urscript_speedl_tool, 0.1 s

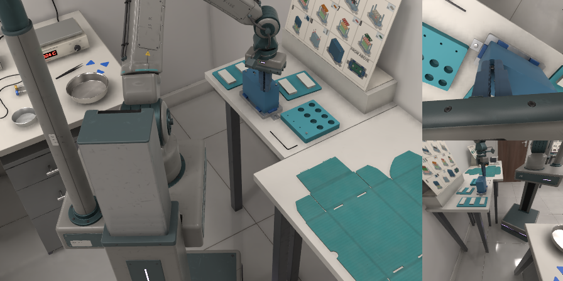R 102 985 1215, 0 100 0, -90 0 44, 5. Base. Camera 1899, -4 70 71, 100 6 0

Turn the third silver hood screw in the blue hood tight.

speedl(in_tool([0.000, 0.000, 0.000, 0.00, 0.00, 0.00]), a=5)
rq_move(229)
set_base([0.000, 0.000, 0.00])
